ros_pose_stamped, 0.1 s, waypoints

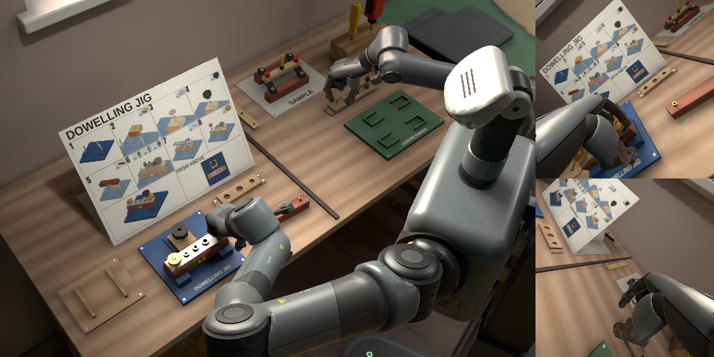R 442 -401 124, 0 0 -100, 100 5 0, 14, tips 17 25 123, 25 67 125, 6 44 75, -13 40 67. L 487 100 87, 1 0 -100, -92 39 -1, 21, tips 17 -20 123, 26 -72 125, 6 -43 75, -13 -40 67. Base. Camera 55 770 1226, 29 -58 -76, -89 -46 1
right_pose: {position: {x: 0.4421, y: -0.4011, z: 0.1237}, orientation: {x: -0.687, y: -0.726, z: -0.001, w: 0.000}}
right_gripper: {position: 0.0137}
right_thumb: {thumb_x: 0.0168, thumb_y: 0.0255, thumb_z: 0.1232}
right_index: {index_x: 0.0253, index_y: 0.0671, index_z: 0.1248}
right_middle: {middle_x: 0.0056, middle_y: 0.0441, middle_z: 0.0745}
right_ring: {ring_x: -0.0131, ring_y: 0.0401, ring_z: 0.0665}
left_pose: {position: {x: 0.4871, y: 0.0999, z: 0.0865}, orientation: {x: -0.553, y: 0.833, z: -0.001, w: 0.003}}
left_gripper: {position: 0.0208}
left_thumb: {thumb_x: 0.0168, thumb_y: -0.0204, thumb_z: 0.1232}
left_index: {index_x: 0.0258, index_y: -0.0721, index_z: 0.1250}
left_middle: {middle_x: 0.0056, middle_y: -0.0434, middle_z: 0.0748}
left_ring: {ring_x: -0.0131, ring_y: -0.0402, ring_z: 0.0667}
base: {forward: 0.0000, left: 0.0000, turn_left: 0.000}

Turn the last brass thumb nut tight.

right_pose: {position: {x: 0.4425, y: -0.3995, z: 0.1246}, orientation: {x: -0.684, y: -0.729, z: -0.003, w: 0.002}}
right_gripper: {position: 0.0130}
right_thumb: {thumb_x: 0.0170, thumb_y: 0.0247, thumb_z: 0.1231}
right_index: {index_x: 0.0256, index_y: 0.0667, index_z: 0.1248}
right_middle: {middle_x: 0.0056, middle_y: 0.0439, middle_z: 0.0741}
right_ring: {ring_x: -0.0133, ring_y: 0.0401, ring_z: 0.0661}
left_pose: {position: {x: 0.4866, y: 0.1312, z: 0.0864}, orientation: {x: -0.551, y: 0.835, z: 0.001, w: 0.000}}
left_gripper: {position: 0.0198}
left_thumb: {thumb_x: 0.0169, thumb_y: -0.0204, thumb_z: 0.1232}
left_index: {index_x: 0.0254, index_y: -0.0693, index_z: 0.1248}
left_middle: {middle_x: 0.0056, middle_y: -0.0434, middle_z: 0.0742}
left_ring: {ring_x: -0.0131, ring_y: -0.0402, ring_z: 0.0668}
